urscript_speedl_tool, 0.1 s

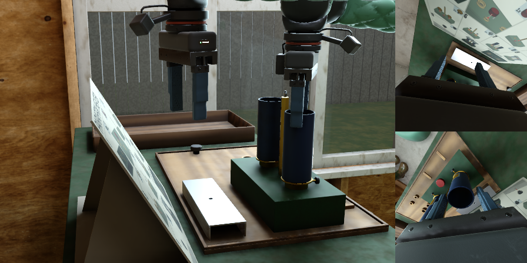R 187 181 829, 0 100 0, -33 0 -95, 70. L -18 143 726, 0 100 1, -48 0 87, 69. Camera 388, 0 24 97, 100 1 0

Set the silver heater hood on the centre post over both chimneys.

speedl(in_tool([0.016, -0.033, -0.121, 0.00, 0.00, 0.00]), a=5) # right
rq_move(93) # right
speedl(in_tool([-0.073, 0.055, 0.132, -0.01, 0.00, -0.97]), a=5) # left
rq_move(50) # left
